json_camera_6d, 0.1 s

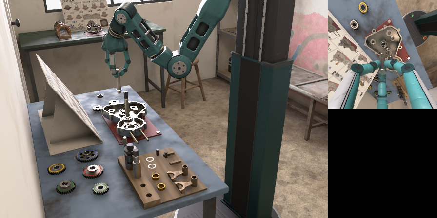R -182 -142 1312, 3 90 43, 77 25 -58, 10, tips 0 -12 152, 12 7 152, -12 7 152. Base. Camera 1451, -3 -90 -43
{"arm": {"position": [-0.182, -0.142, 1.312], "rotation": [0.637, -0.344, 0.690, 0.771, 0.255, -0.584], "gripper": 0.010, "thumb": [0.000, -0.012, 0.152], "index": [0.012, 0.007, 0.152], "middle": [-0.012, 0.007, 0.152]}, "base": [0.000, 0.000, 0.000]}

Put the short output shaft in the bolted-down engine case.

{"arm": {"position": [-0.172, -0.108, 1.343], "rotation": [0.650, -0.340, 0.680, 0.760, 0.259, -0.597], "gripper": 0.015, "thumb": [0.000, 0.011, 0.138], "index": [-0.016, -0.011, 0.131], "middle": [0.015, -0.009, 0.131]}, "base": [0.000, 0.000, 0.000]}
